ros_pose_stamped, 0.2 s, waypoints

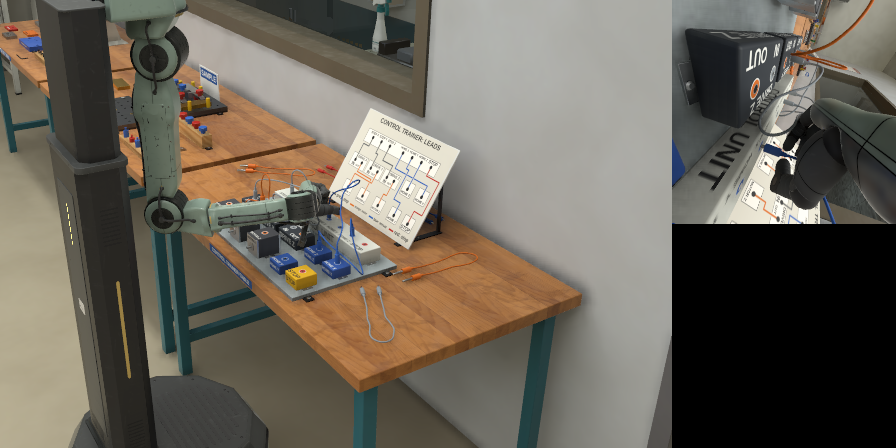R 535 -36 91, 92 12 -38, -11 99 4, 5, tips 22 39 128, 24 74 130, 8 52 89, -13 48 80. Base. Camera -587 -1844 1078, 48 76 -44, 85 -53 1
pose: {position: {x: 0.5349, y: -0.0360, z: 0.0905}, orientation: {x: -0.036, y: 0.831, z: 0.049, w: 0.553}}
gripper: {position: 0.0052}
thumb: {thumb_x: 0.0222, thumb_y: 0.0387, thumb_z: 0.1284}
index: {index_x: 0.0239, index_y: 0.0741, index_z: 0.1305}
middle: {middle_x: 0.0084, middle_y: 0.0519, middle_z: 0.0891}
ring: {ring_x: -0.0133, ring_y: 0.0483, ring_z: 0.0799}
base: {forward: 0.0000, left: 0.0000, turn_left: 0.000}

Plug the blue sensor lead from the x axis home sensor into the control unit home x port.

pose: {position: {x: 0.5348, y: -0.0359, z: 0.0904}, orientation: {x: -0.035, y: 0.831, z: 0.049, w: 0.553}}
gripper: {position: 0.0029}
thumb: {thumb_x: 0.0222, thumb_y: 0.0406, thumb_z: 0.1284}
index: {index_x: 0.0239, index_y: 0.0711, index_z: 0.1305}
middle: {middle_x: 0.0083, middle_y: 0.0520, middle_z: 0.0890}
ring: {ring_x: -0.0133, ring_y: 0.0485, ring_z: 0.0795}
